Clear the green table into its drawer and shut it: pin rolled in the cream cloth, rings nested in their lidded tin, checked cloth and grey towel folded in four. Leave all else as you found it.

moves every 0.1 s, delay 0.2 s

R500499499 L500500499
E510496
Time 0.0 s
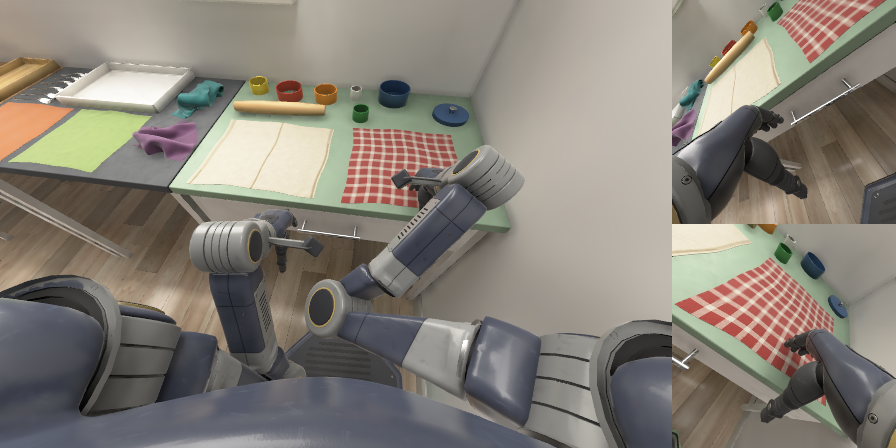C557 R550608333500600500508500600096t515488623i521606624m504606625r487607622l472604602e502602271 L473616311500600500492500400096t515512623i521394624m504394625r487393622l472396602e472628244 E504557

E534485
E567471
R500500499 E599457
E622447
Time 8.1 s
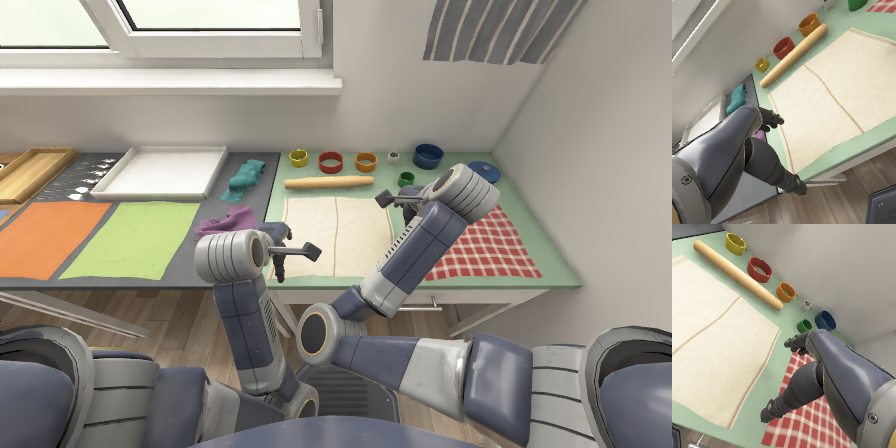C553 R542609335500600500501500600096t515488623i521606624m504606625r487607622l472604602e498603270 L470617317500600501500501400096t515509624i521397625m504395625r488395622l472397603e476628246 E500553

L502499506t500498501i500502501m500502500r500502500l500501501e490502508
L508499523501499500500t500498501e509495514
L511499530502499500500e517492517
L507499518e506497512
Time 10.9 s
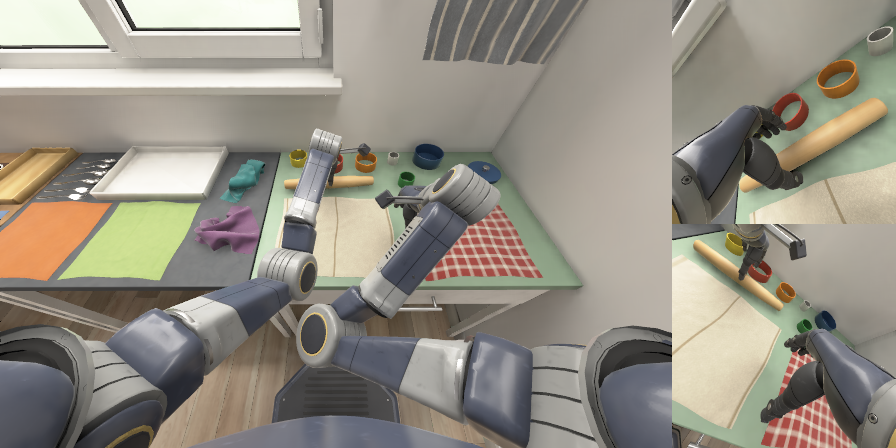C553 R542609335500600500501500600096t515488623i521606624m504606625r487607622l472604602e498603269 L496626402499599512506512401072t515497624i521410626m504410625r488409621l472407608e477601297 E500553

hold
hold
hold
hold
hold
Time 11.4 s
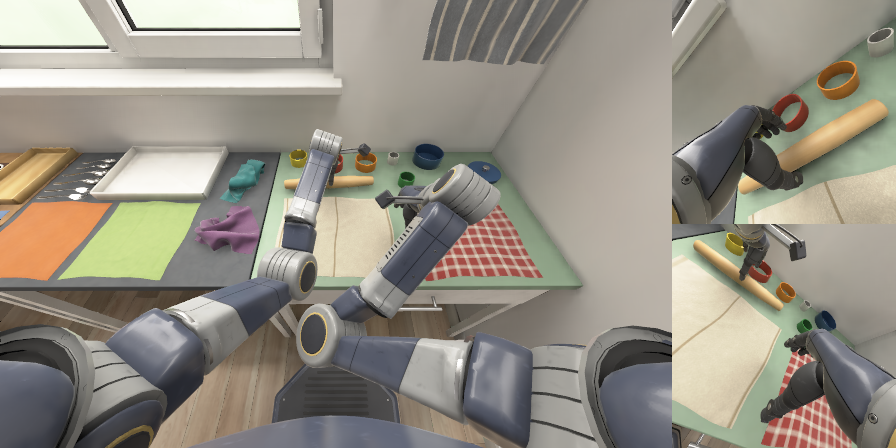C553 R542609335500600500501500600096t515488623i521606624m504606625r487607622l472604602e498603269 L496626402499599512506513401072t515497624i521410626m504410625r488409621l472407608e477602297 E500553

L500507499
L500516500
L500521501
L500519502500500499500
L500519501
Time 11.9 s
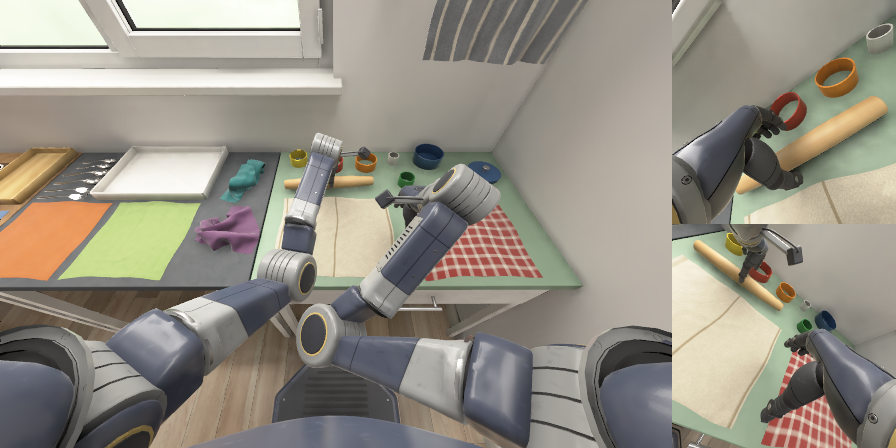C553 R542609335500600500501500600096t515488623i521606624m504606625r487607622l472604602e498603269 L497629402499599512506512401072t515497624i521410626m504410625r488409621l472407608e477603297 E500553

L500518501
L500511500
hold
hold
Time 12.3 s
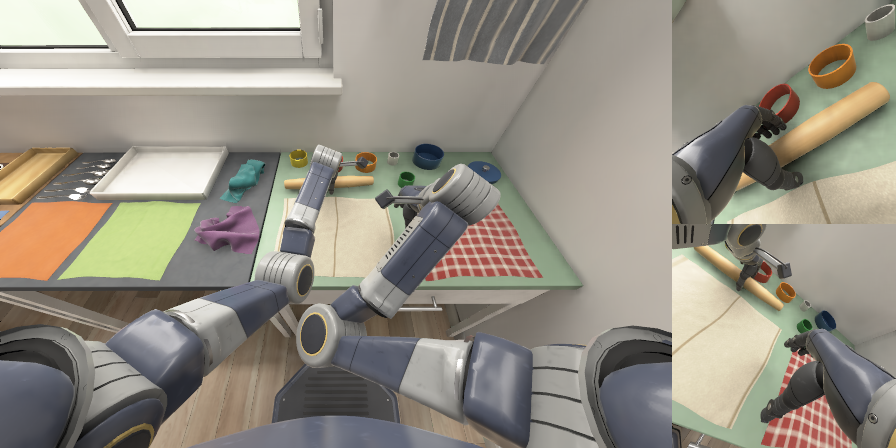C553 R542609335500600500501500600096t515488623i521606624m504606625r487607622l472604602e498603269 L497638403500599512506512401072t515497624i521410626m504410625r488409621l472407608e476604296 E500553

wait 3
Lt500494500i500504500m500505500r500505500l500505501
hold
Lt500494500i500504500m500505500r500505500l500505501
Lt500495500i500504500m500505500r500505500l500506500
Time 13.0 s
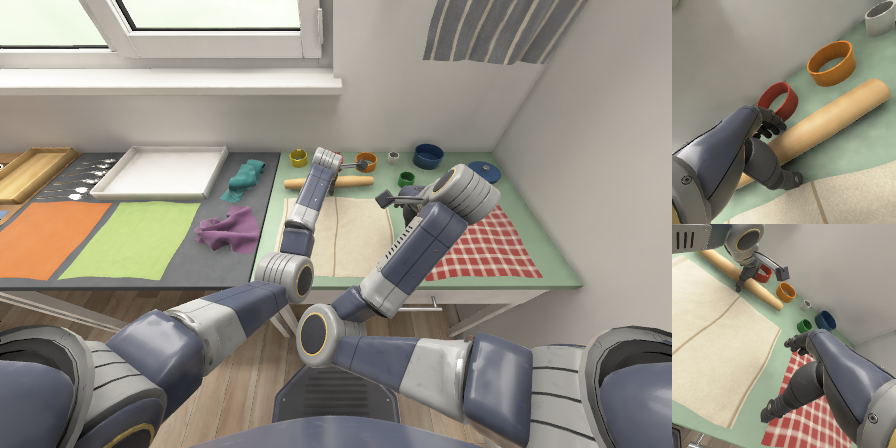C553 R542609335500600500501500600096t515488623i521606624m504606625r487607622l472604602e499603269 L497639403500599512506512401067t515494624i521412626m504412625r488412621l473411609e475604296 E500553

Lt500495500i500504500m500505500r500505500
Lt500496500i500504500m500505500r500505500l500504500
Lt500496500i500505500m500505500r500505500l500505500
Lt500496500i500505500m500505500r500505500l500505500
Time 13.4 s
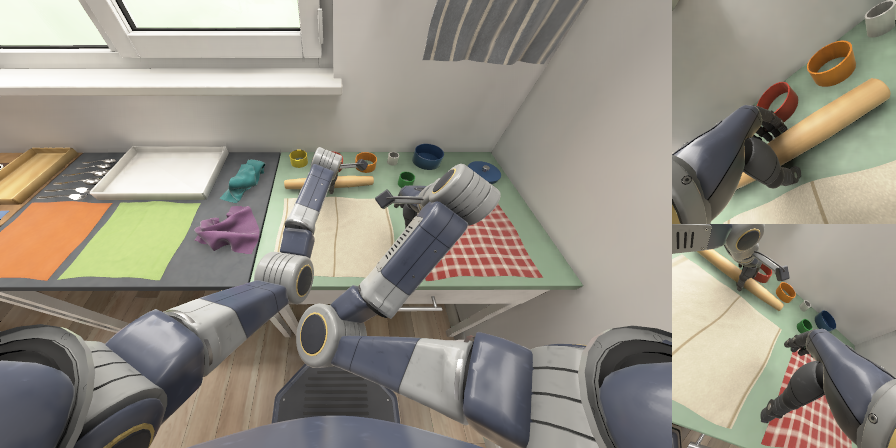C553 R542609335500600500501500600096t515488623i521606624m504606625r487607622l472604602e499603269 L497639403500599512506512401055t515488624i521417626m504419625r488418621l473418609e475604296 E500553

Lt500496500i500505500m500505500r500505500l500504500
Lt500496500i500505500m500505500r500505500l500505500
Lt500496500i500505500m500501500r500505500l500505500
Lt500496500i500506500m500499500r500505500l500505500
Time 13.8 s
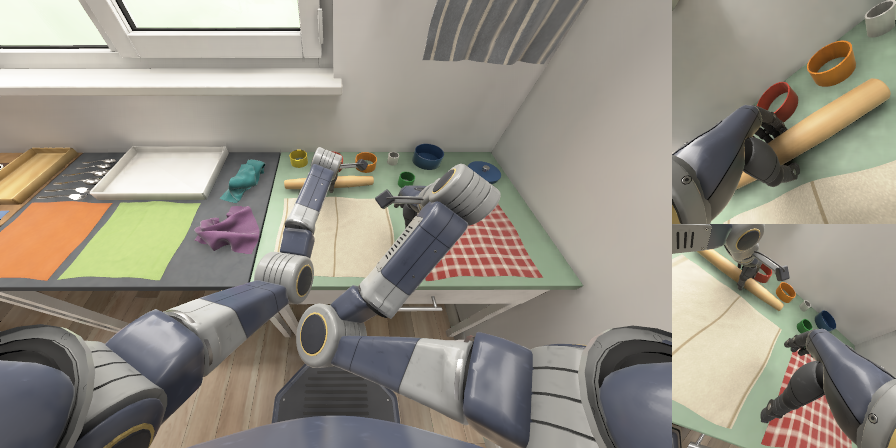C553 R542609335500600500501500600096t515488623i521606624m504606625r487607622l472604602e498603269 L497639403500599512506512401046t515484624i521422626m504424626r488423622l473423609e475604296 E500553

Lt499500500i500506500r500505500l500505500
Lt500501500i500506500r499500500l500505500
Lt500494499i500503499m500503499r500501500l500502500
Lt501481496i500506498m500506498r500502499
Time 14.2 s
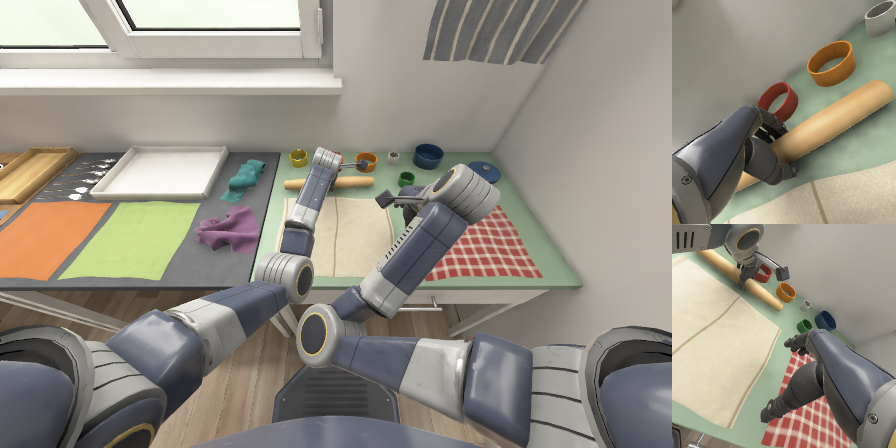C553 R542609335500600500501500600096t515488623i521606624m504606625r487607622l472604602e499603269 L497639403500599512506512401040t515481624i521428626m504424626r488428622l472429609e475604296 E500553

Lt502471493i500511497m500508498r500504499l500499500
Lt503471492i500514496m500506498l500501500
Lt502472492i499516496m500507499l500503500
Li499517496
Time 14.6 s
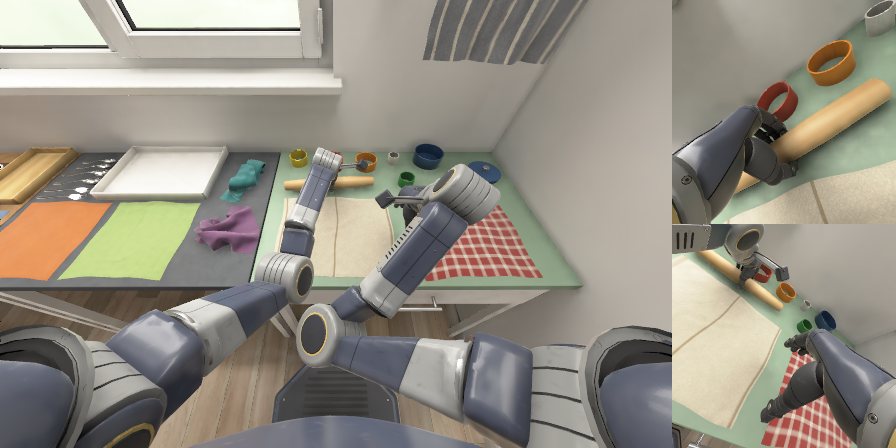C553 R542609335500600500501500600096t515488623i521606624m504606625r487607622l472604602e498603269 L497639403500599512506512401035t516479624i521429625m504428624r487428622l472430609e475604296 E500553

Lr501504499
Lr501504499l501503500
hold
hold
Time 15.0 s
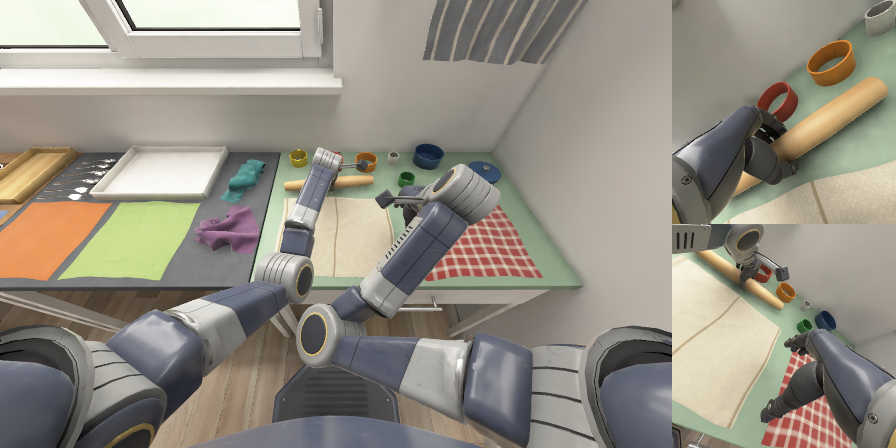C553 R542609335500600500501500600096t515488623i521606624m504606625r487607622l472604602e498603269 L497639403500599512506512401035t516479624i520429626m504429625r487429621l472432609e475604296 E500553

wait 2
L500498499
hold
Lt499472491m500506498l501501499
hold
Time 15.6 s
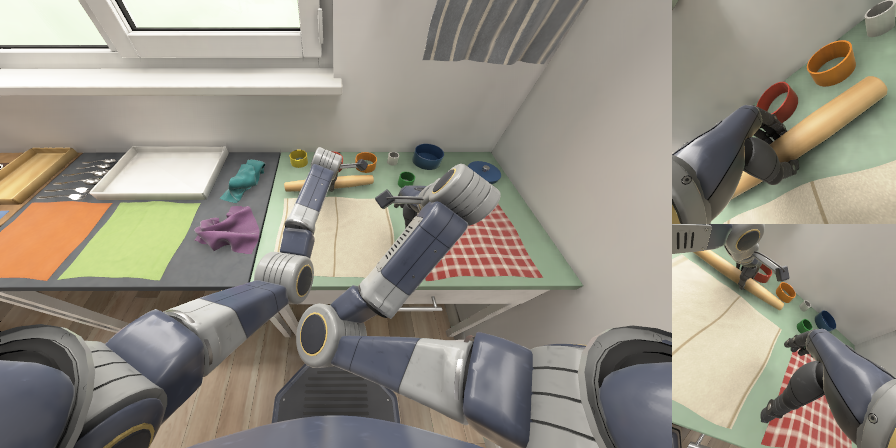C553 R542609335500600500501500600096t515488623i521606624m504606625r487607622l472604602e498603269 L497639403500599512506512401034t517479624i520429626m504429625r488429621l473432609e475604296 E500553

hold
L500489498
L500480497
L500476496
L501478493
L502482486499500501500
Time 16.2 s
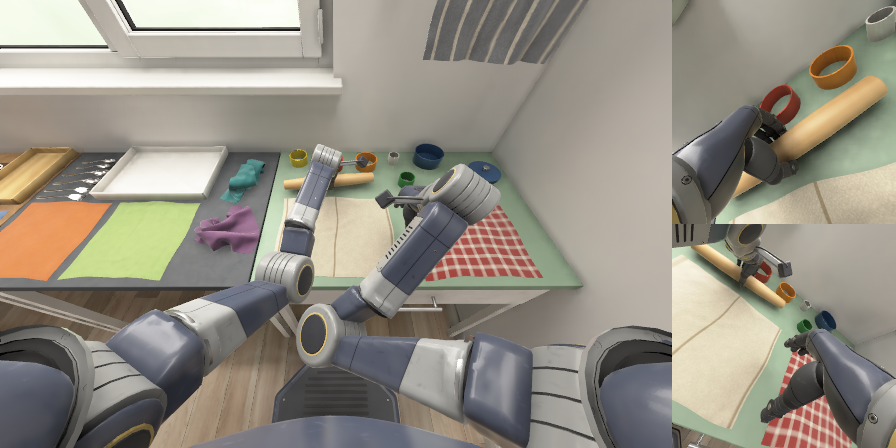C553 R542609335500600500501500600096t515488623i521606624m504606625r487607622l472604602e498603269 L497634402500599512506512401034t516479624i520429626m504429625r488429621l473432609e476603296 E500553

L503488478
L503494470499501500500
L504497465
L504498463499502500500
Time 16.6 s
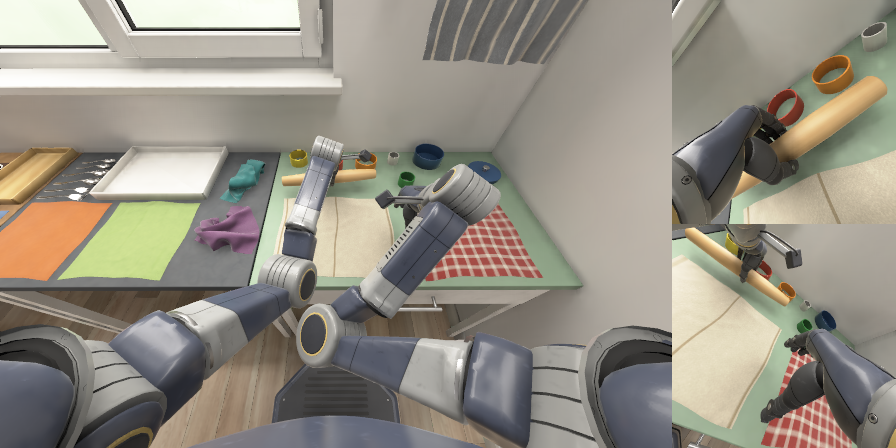C553 R542609335500600500501500600096t515488623i521606624m504606625r487607622l472604602e498603269 L497628396499599512506512401034t516479624i520429626m504429625r488429621l473432609e477608291 E500553

L504499462t498472492l499501500
L504499462499502500500
L504499462498502500500
L504499462
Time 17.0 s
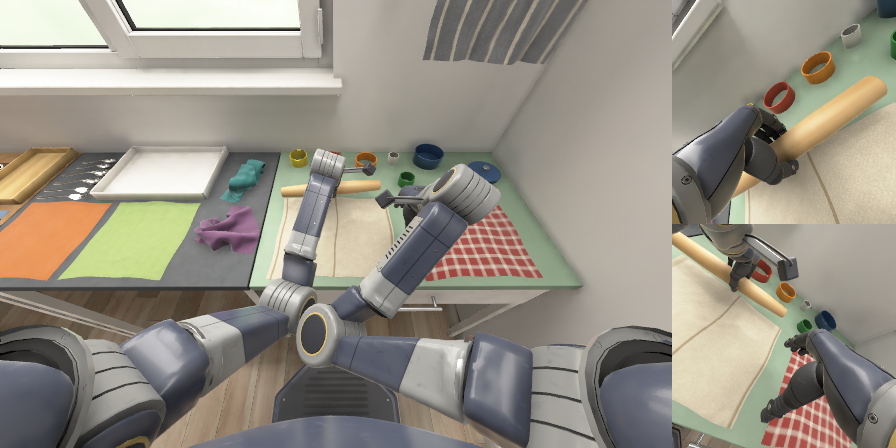C553 R542609335500600500501500600096t515488623i521606624m504606625r487607622l472604602e498603269 L499628382500599511504511401034t516479624i520429626m504429625r488429621l473432609e477615284 E500553

L505499462499501500500e498513478
L504500464499502500500e498511479
L503502467
L503507475
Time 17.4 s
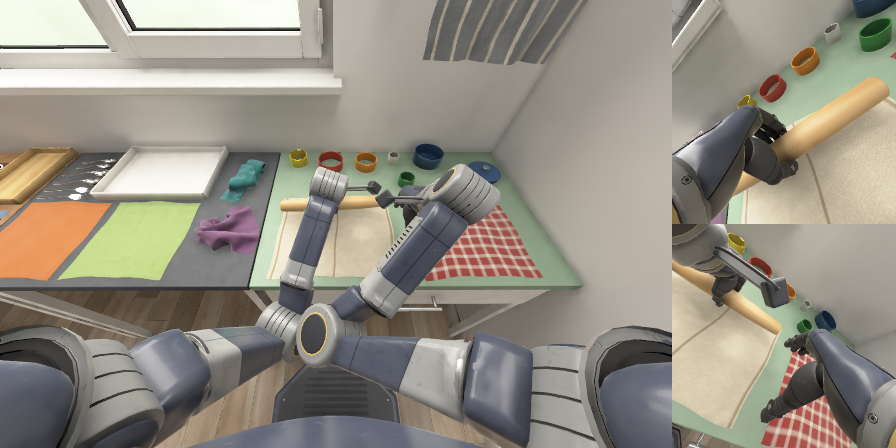C553 R542609335500600500501500600096t515488623i521606624m504606625r487607622l472604602e498603270 L501628364500600510501510400035t515479624i520430626m504429625r488429621l472432609e474623271 E500553

L502512483
L501514488499500500500
L501514491
L500508494
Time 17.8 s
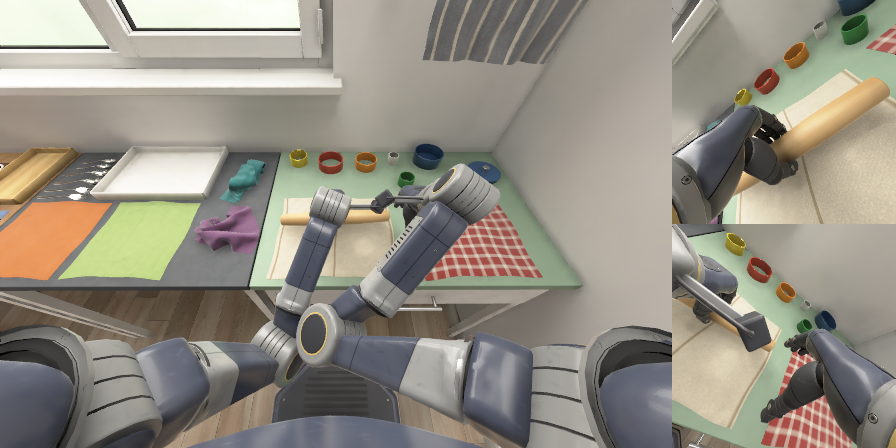C553 R542609335500600500501500600096t515488623i521606624m504606625r487607622l472604602e499603270 L502632354500600509500509400035t515479624i520430626m504429625r488429621l472432609e471626265 E500553

hold
L500499499
hold
hold
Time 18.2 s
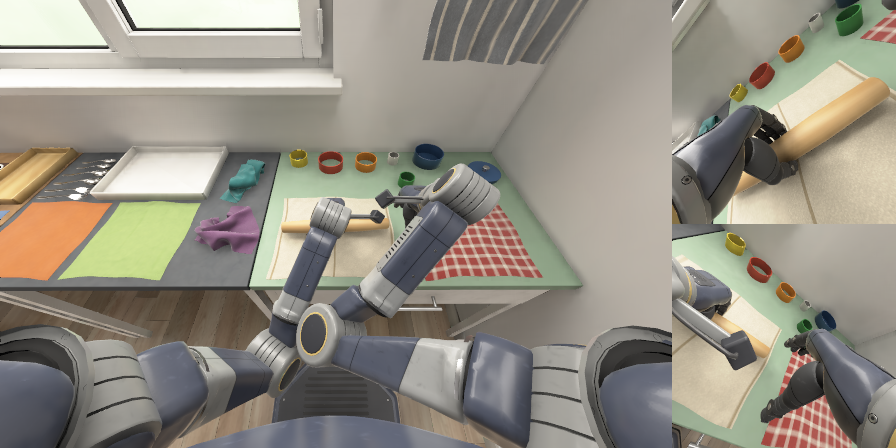C553 R542609335500600500501500600096t515488623i521606624m504606625r487607622l472604602e499603270 L502635352500600508500508400035t515479624i520430626m504429625r488429621l472432609e470627263 E500553

hold
L500500499500501501500
L499503499
L499504499500501500500
L499504500
L500504500501501500500
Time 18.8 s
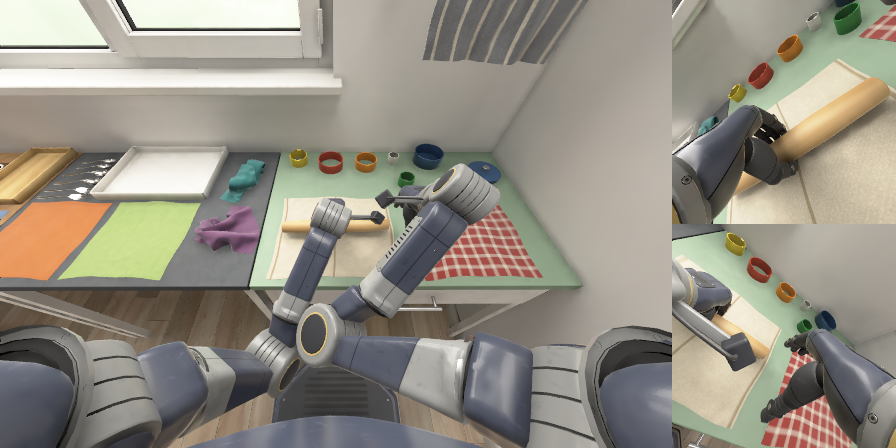C553 R542609335500600500501500600096t515488623i521606624m504606625r487607622l472604602e498603270 L502637352500600508499508400035t515479624i520430626m504429625r488429621l472432609e469628263 E500553

L500504499
hold
hold
hold
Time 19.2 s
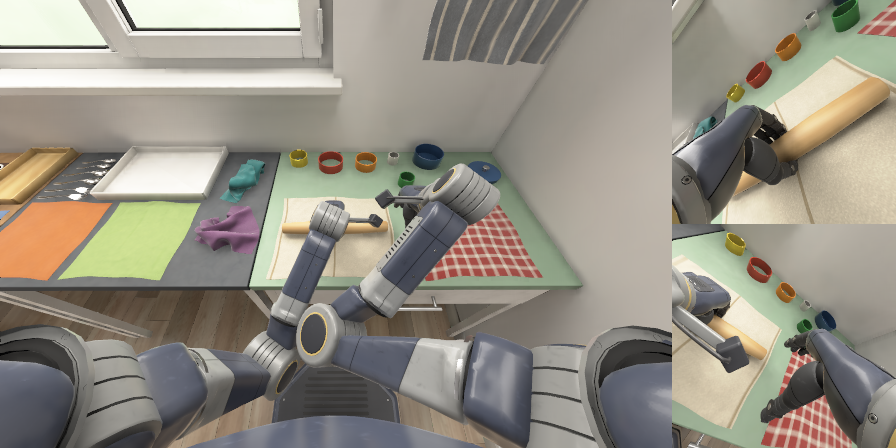C553 R542609335500600500501500600096t515488623i521606624m504606625r487607622l472604602e499603270 L502639353500600509498509400035t515479624i520430626m504429625r488429621l472432609e468628262 E500553

L500499499t500485497i500508498m500503499r500501500l500501500
Lt500499500i500501500m500501500r500501500l500500501
Lt500501500i500498500m500498500r500498500l500498500
L500499499t500502500i500497500m500497500r500497500l500497500
Lt500503500i500496500m500496500r500495500l500496499
Lt500507500i500492500m500492500r500492500l500488500
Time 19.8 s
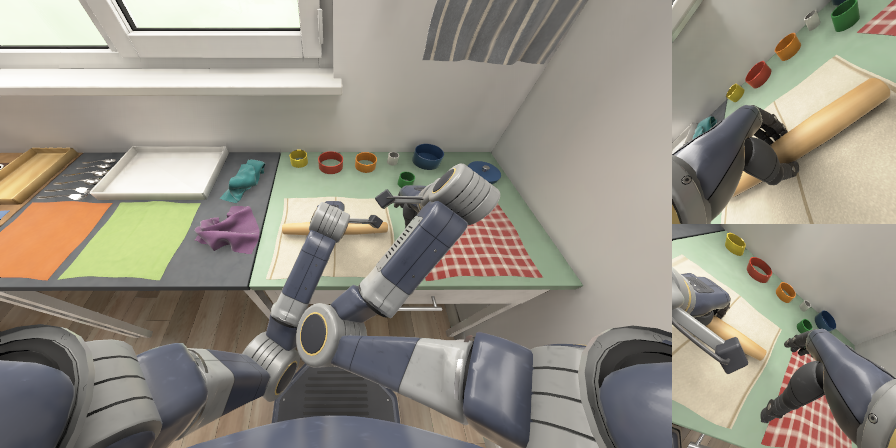C553 R542609335500600500501500600096t515488623i521606624m504606625r487607622l472604602e499603270 L502639353500600509498509400039t515482625i520427626m504427625r488427622l472430609e468628262 E500553

Lt500509500i500490500m500491501r500491500l500487500
Lt500506500r500493500l501491500
Ll501496500
Lm500499500l500497500
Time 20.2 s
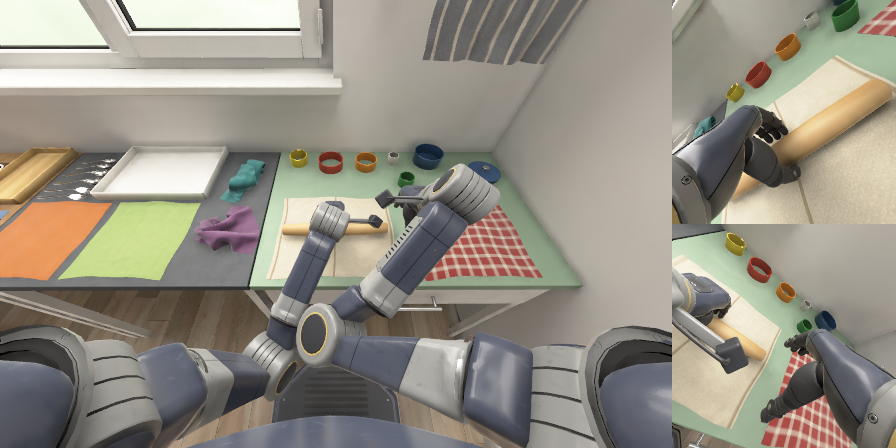C553 R542609335500600500501500600096t515488623i521606624m504606625r487607622l472604602e499603270 L502639353500600509498509400057t515490625i520417626m504418626r488418622l472417609e468628262 E500553

hold
Lt500499500
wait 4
L500500499
hold
hold
hold
L500492500
L500485500
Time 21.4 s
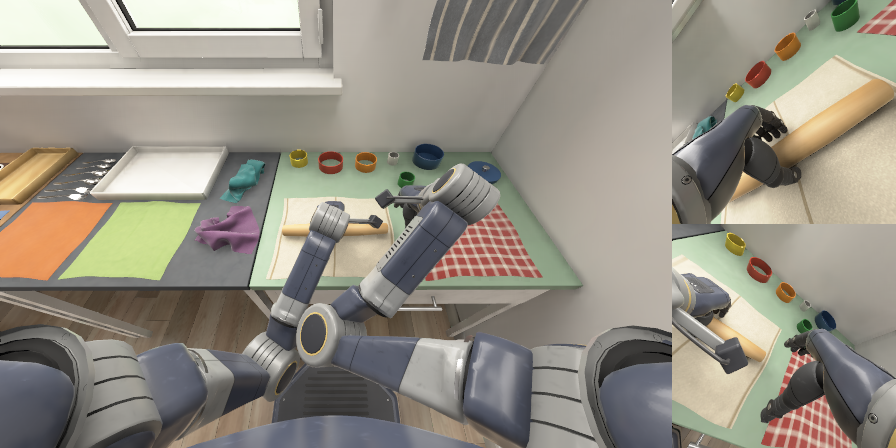C553 R542609335500600500501500600096t515488623i521606624m504606625r487607622l472604602e499603270 L502639353500600509498509400058t515490625i520416626m504417626r488417622l473414609e468628262 E500553

L500481499
L500481499
L500481499
L500483499
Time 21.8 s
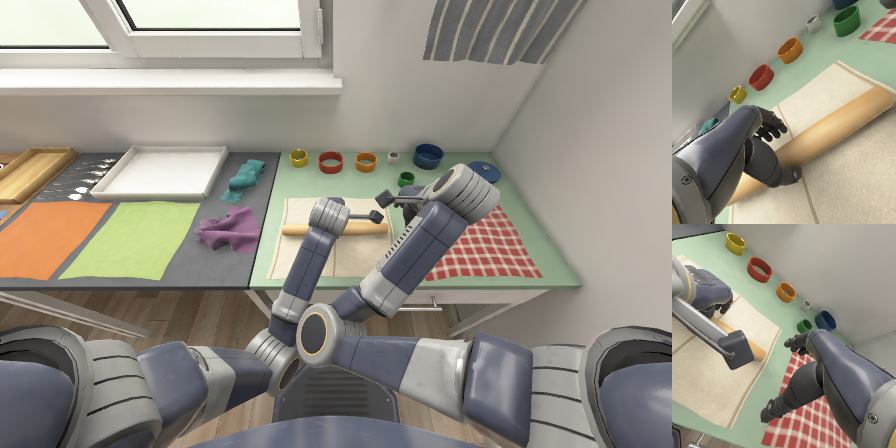C553 R542609335500600500501500600096t515488623i521606624m504606625r487607622l472604602e499603270 L502634353500600509498509400058t515490625i520416626m504417626r488417622l473414609e470627264 E500553

L500489499499500500500
hold
hold
hold
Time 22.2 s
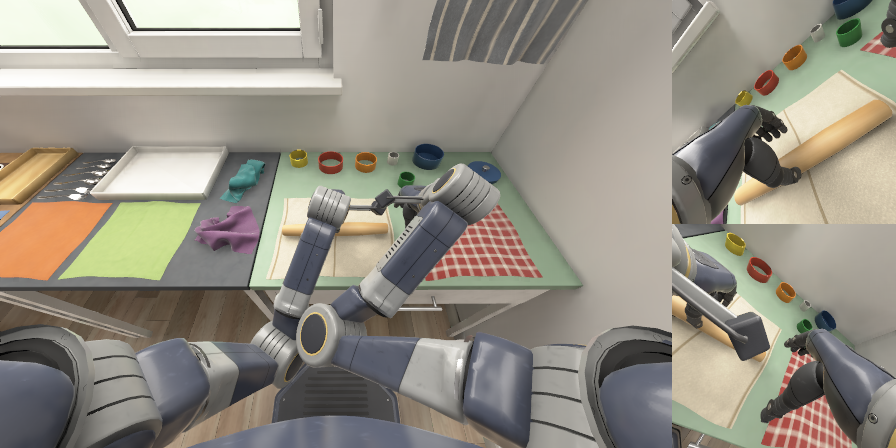C553 R542609335500600500501500600096t515488623i521606624m504606625r487607622l472604602e498603270 L502627353500600508498508400058t515490625i520416626m504417626r488417622l473414609e472625267 E500553

Rt500502501i500498501m500497500r500497500l500498501 L491499506t500499500i501502500m500501500r500501500l500502500
Rt500508502i500496501m500498500r500494500l500496502 L483497513499500500500t500495500i500502500m500502500r500502500l500503500
Rt500503501i500497501m500497500r500497500l500498501 L479497516t500497500i500502500
Rt500507502i500496501r500495500l500496502 L480497516498500500500t500494499i500503499m500503499r500503500l500502500
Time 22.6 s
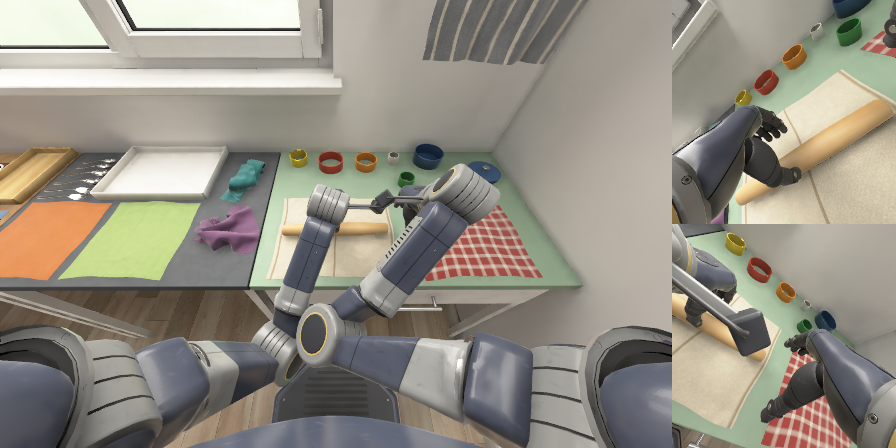C553 R542609335500600500501500600096t515489623i521604625m504605625r488605622l472603603e498603270 L499627355500600508498508400057t515489625i521417626m504417626r488417622l473415609e472625269 E500553

Rt500521503i500489503m500494501r500496500 L480497515t501486498i500508499m500506499
Rt500503500i500495500m500495500r500495500l500498501 L480496515499499500500t500499500i500501500m500501500r500503500l500503500
Ri500498499m500496500r500496500l500497502 L480496515499499500500t500494500i500504500m500503500
Rt500492497i500498498m500496499r500495500 L480497515499500500500t499503500i500499500m501500500r500503500l500503500
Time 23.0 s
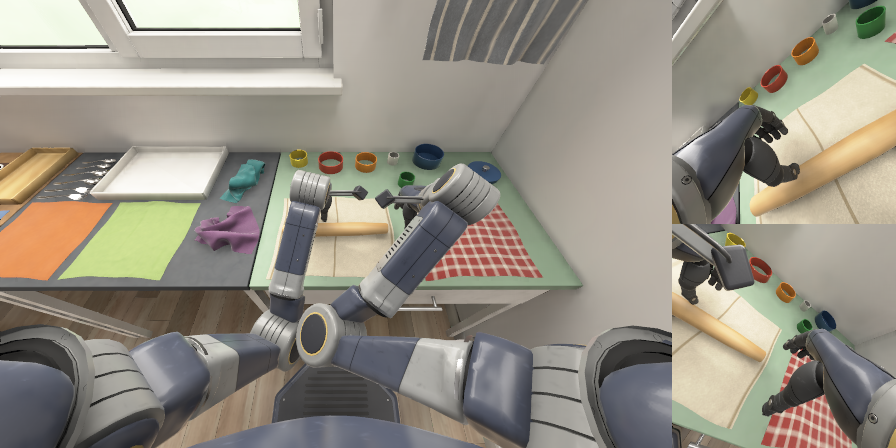C553 R542609335500600500501500600079t515504627i521596627m504600626r488599622l472599605e499603270 L490626362500600505498505400041t516479624i521423625m504422625r488420622l473418609e472622274 E500553

Rt500499499i500497498m500495500r500496500l501496502 L480497515499500500500t500502500i500502500m500502500
Rt500503500i500500499m500495500r500495500l501498501 L480497515498500499500t500502500i500499500m500499500r500503500l500502500
Rt500505500i500496500m500495500r500496500l500497501 L482498514t500495500i500502500m500501500
Ri500495500m500495500r500495500l500496502 L484500513499499500500t500499500i500502500m500502500l500502500
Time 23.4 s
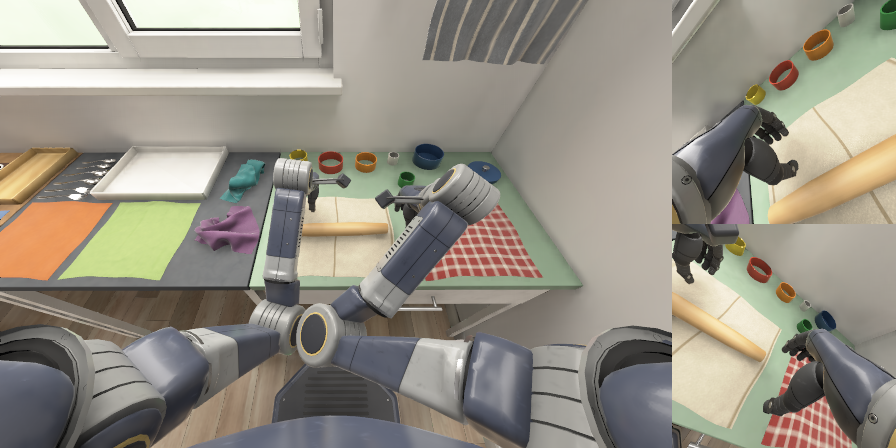C553 R542609335500600500501500600080t515498624i521592626m504595625r488593622l472595607e499603270 L482625369500600503499503400042t515481624i521424625m504423625r488423622l473421609e471619280 E500553

Rt500503500m500495500r500496500 L486502511t500494500i500504500r500501500
Rt500504500i500496500m500495500r500495500l500493501 L488503510t500503500i500501500m500502500
Rt500504500i500495500m500495500r500496500 L491505508500500500500
Rt500508500m500495500r500495500l500494500 L494508506
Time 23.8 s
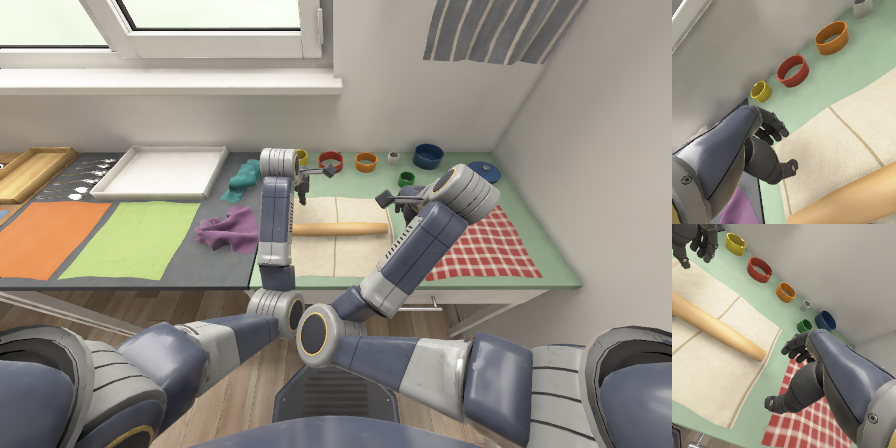C553 R542609335500600500501500600071t515503625i521588625m504589625r488588622l472592608e499603269 L476625374500600501499501400038t515478624i521426625m504425625r488425622l473423609e470618284 E500553

Rt500504500i500495500m500495500r500496500l500497500 L496510505
Rt500507500i500495500m500495500r500495500l500495500 L497510505
Rt500504500i500495500m500495500r500495500 L497510505
Rt500504500i500495500m500495500r500495500l500494500 L496510505
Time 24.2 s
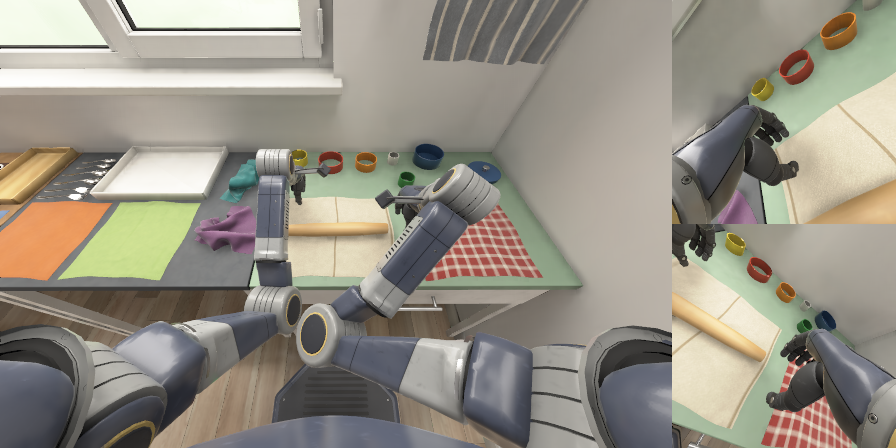C553 R542609335500600500501500600057t515510625i521582626m504582625r488582622l472583609e499603269 L472629378500600501499501400040t515481624i521426625m504426625r488425622l473423609e469617285 E500553

Rt500504500i500495500m500495500r500495500 L496511504
Rt500504500m500496500 L497510504
Rt500504500
Rt500506499i500496499m500498499 L500501500
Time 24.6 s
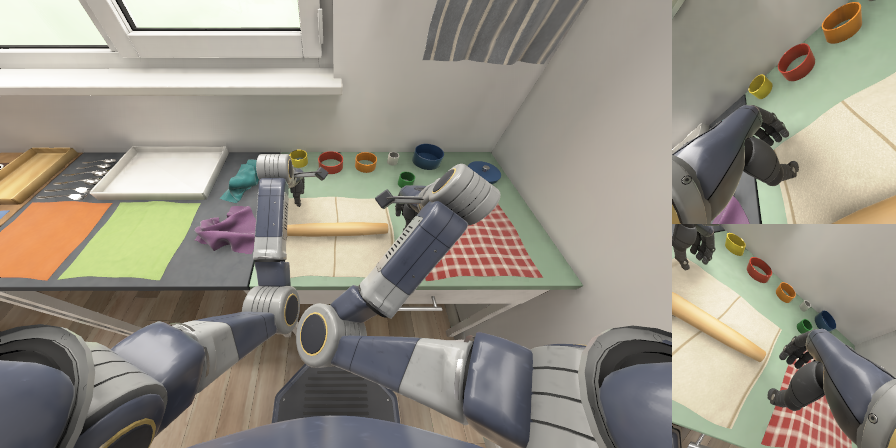C553 R542609335500600500501500600046t515515625i521576626m504576625r488576622l472577609e499603269 L471634380500600500499500400040t515481624i521426625m504426625r488425622l473423609e468618285 E500553

Rt501514498i500492499m500496499
Rt500501500i500501500m499500500
Ri500503501m500501501
hold
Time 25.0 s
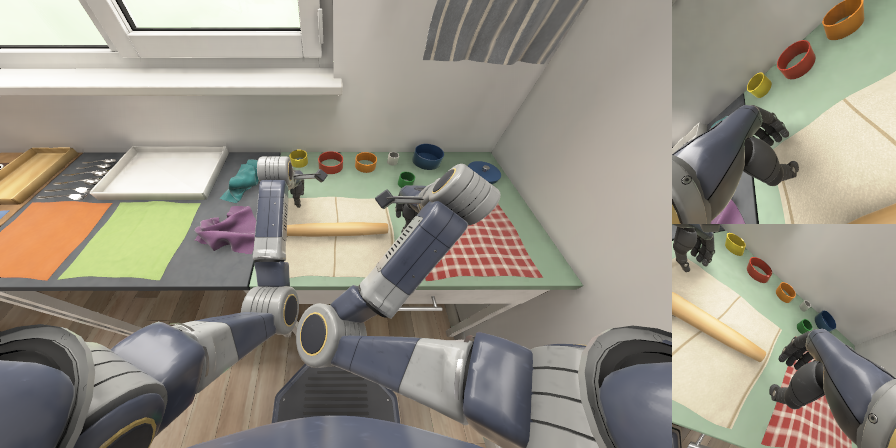C553 R542609335500600500501500600031t516525623i521570625m504572624r488575622l472577609e499603269 L471635381500600501499501400040t515481624i521426625m504426625r488425622l473423609e467618285 E500553

hold
R500499498
hold
hold
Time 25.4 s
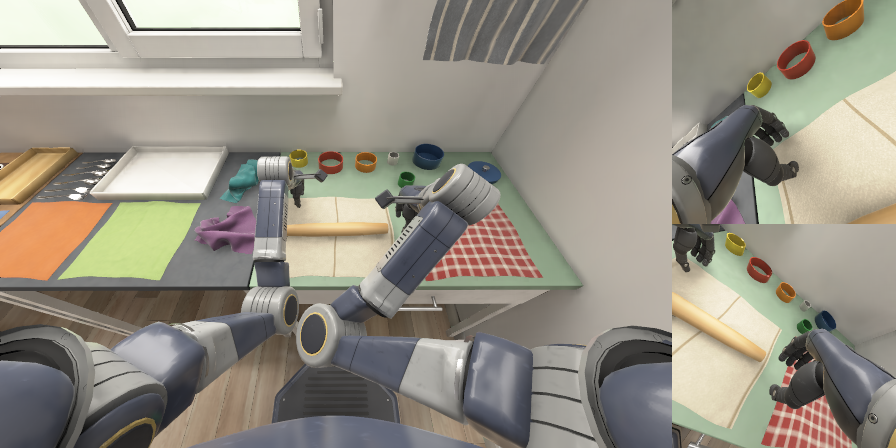C553 R542609335500600500501500600039t515520624i521574626m504574626r488575622l472577609e499603269 L471635381500600501499501400040t515481624i521426625m504426625r488425622l473423609e467618285 E500553

hold
R501499500
R500497503501500500500
R499494509503500500500e505502505
R499490517505500499500e509505509
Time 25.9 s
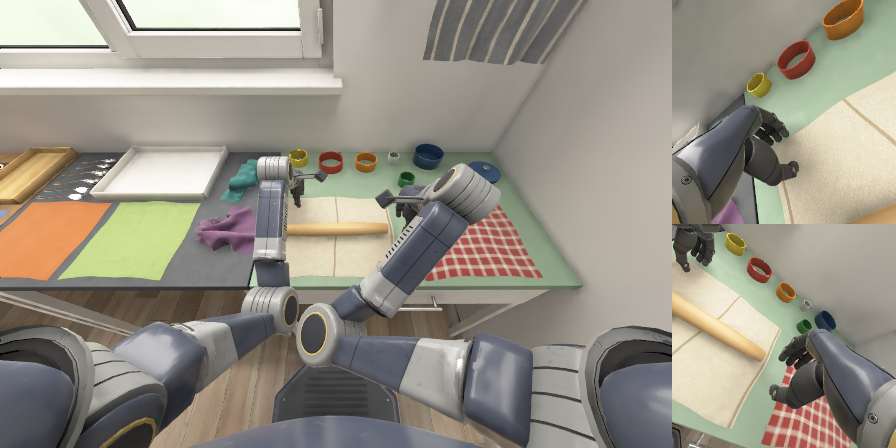C553 R542609335500600500501500600039t515520624i521574626m504574626r488575622l472577609e499603270 L471635381500600501499501400040t515481624i521426625m504426625r488425622l473423609e467618285 E500553

R498486523507500499500e512506513
R497482528508500499500e515507515
R495481532509499499500e519508517
R493481534509499499500e523509517
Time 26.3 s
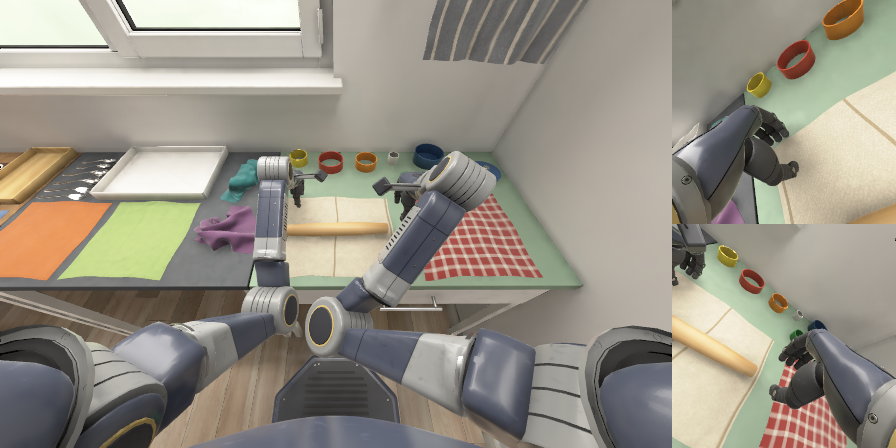C553 R541603346502600509501491600039t515520624i521574626m504574626r488575622l472577609e504605275 L471635381500600501499501400040t515481624i521426625m504426625r488425622l473423609e467618285 E500553

R491483535509499499500e526510518 L500499499
R489487534508498499500e529511517
R487493533506497499500e532511516
R486500531504497499500e534510514
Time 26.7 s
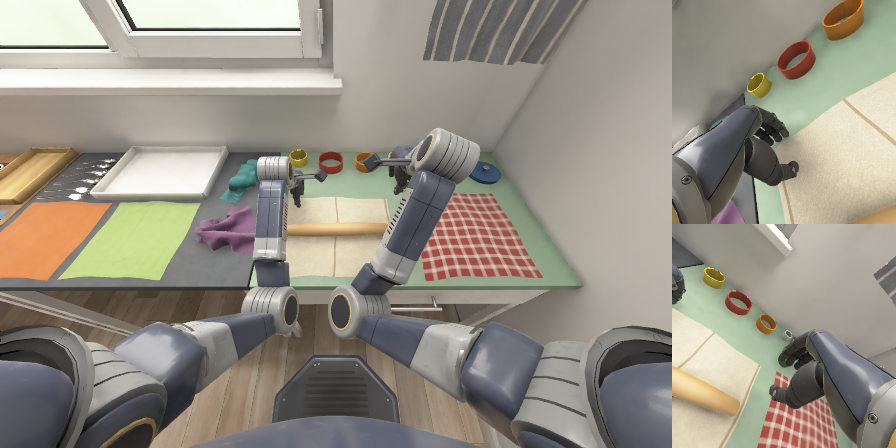C553 R538596360503598520499480598039t515520624i521574626m504574626r488575622l472577609e511608281 L471635381500600501499501400040t515481624i521426625m504426625r488425622l473423609e467618285 E500553

R486509528501498500500e535511512
R487518525499498500500e536511509
R490527521497499500500e535510506
R493534516495500501500e534509503
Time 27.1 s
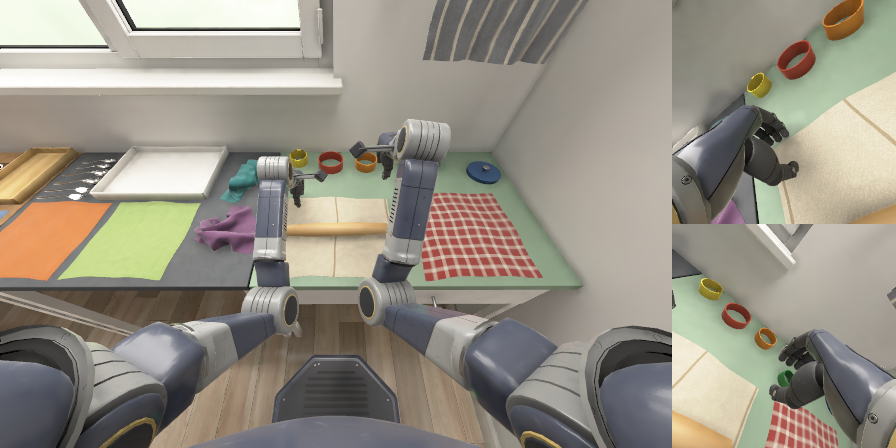C553 R532599375504597523494478597039t515520624i521574626m504574626r488575622l472577609e529613288 L471635381500600501499501400040t515481624i521426625m504426625r488425622l473423609e467618285 E500553

R496539511494500502500e532508501
R499542507493501502500e529507499
R501542503492502502500e525506498
R503539500492503502500e522505498
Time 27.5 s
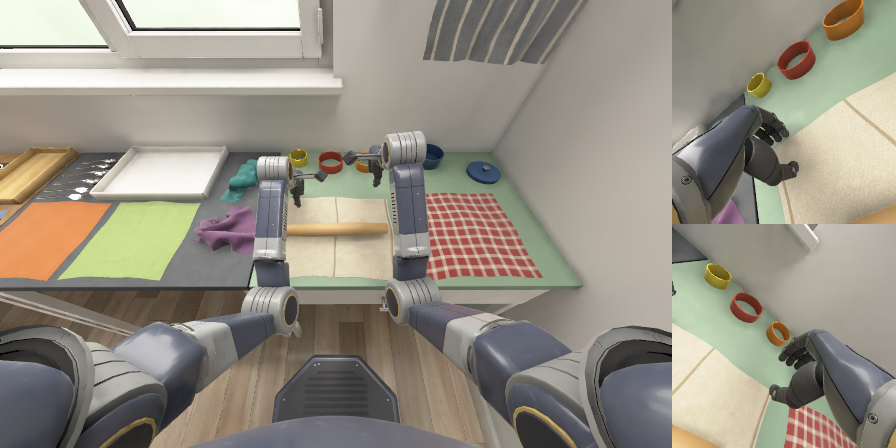C553 R530616380503599513495487599039t515520624i521574626m504574626r488575622l472577609e543617288 L471635381500600501499501400040t515481624i521426625m504426625r488425622l473423609e467618284 E500553

R504534498493503502500e518504498
R505527497495503501500e514502497
R504519497496502501500e510501498
R502511498e506500500
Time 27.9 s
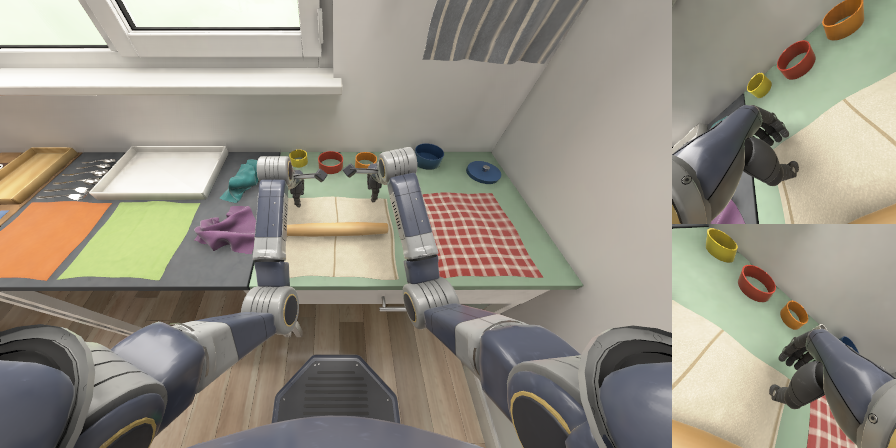C553 R531631380501600502500498600039t515520624i521574626m504574626r488575622l472577609e551619287 L471635381500600501499501400040t515481624i521426625m504426625r488425622l473423609e467618284 E500553

hold
R500500499
hold
hold
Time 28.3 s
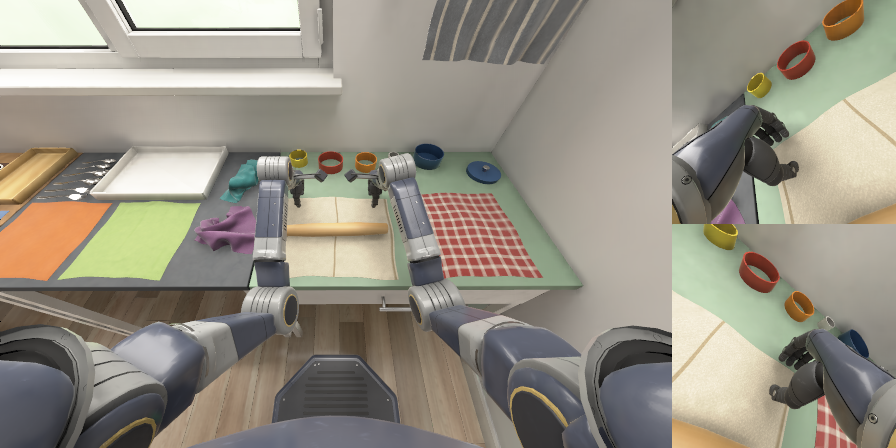C553 R532635379500600500500500600039t515520624i521574626m504574626r488575622l472577609e553619287 L471635381500600501499501400040t515481624i521426625m504426625r488425622l473423609e467618284 E500553

R500503499 L500503499
R500507499 L500506499
R500509498 L500508498
R500508499 L500508498
R500508499 L500508498
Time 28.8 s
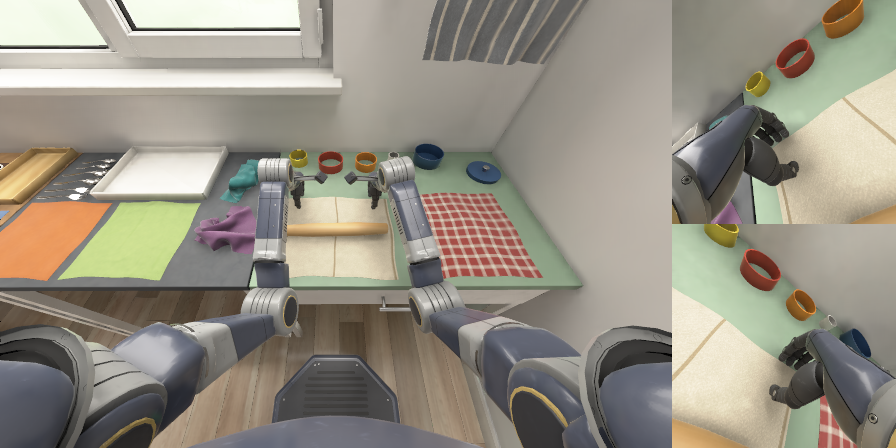C553 R532637379500600500500500600039t515520624i521574626m504574626r488575622l472577609e553620285 L471637381500600501499501400040t515481624i521426625m504426625r488425622l473423609e467619284 E500553

R500508499 L500507499501500501500
R500505499 L500504499
L500501499500500500500
hold
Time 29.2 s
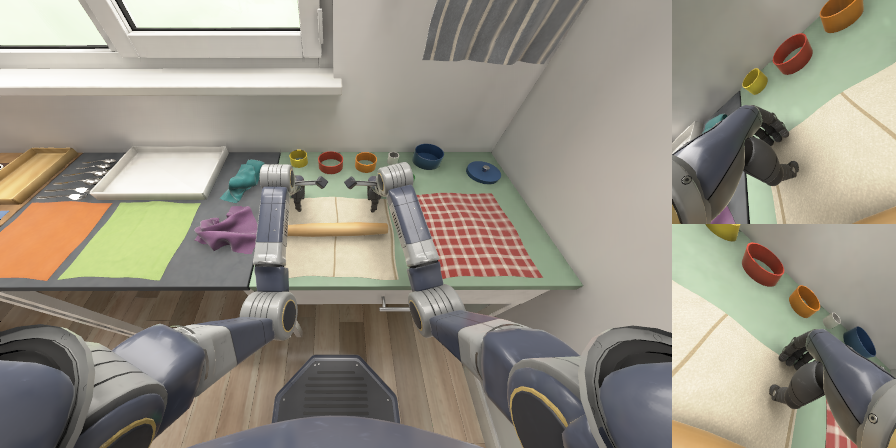C553 R532641379500600500500500600039t515520624i521574626m504574626r488575622l472577609e553621284 L471640381500600501499501400040t515481624i521426625m504426625r488425622l473423609e467620282 E500553

hold
R500500499 L500500499
R500501499 L500501499
R500502499 L500502499
R500503499 L500502499
L500503499
